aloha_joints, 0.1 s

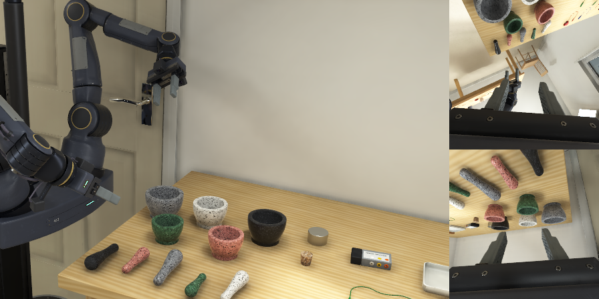R joints 31 14 15 107 36 58 67, 449 -194 185, 26 75 -61, -96 29 -5, 57. L joints 11 -19 -2 117 41 65 53, 356 179 330, 45 -74 -50, 84 16 52, 49. Torso joints 447. Camera 1241 -1147 747, -43 84 -34, 88 48 6
[0.192, -0.326, -0.042, 2.034, 0.724, 1.140, 0.923, 0.44, 0.546, 0.242, 0.269, 1.869, 0.626, 1.009, 1.168, 0.52, 0.447]

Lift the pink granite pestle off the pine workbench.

[0.166, -0.208, 0.039, 1.915, 0.565, 1.167, 0.912, 0.44, 0.407, 0.416, 0.241, 1.707, 0.369, 1.005, 1.286, 0.52, 0.447]
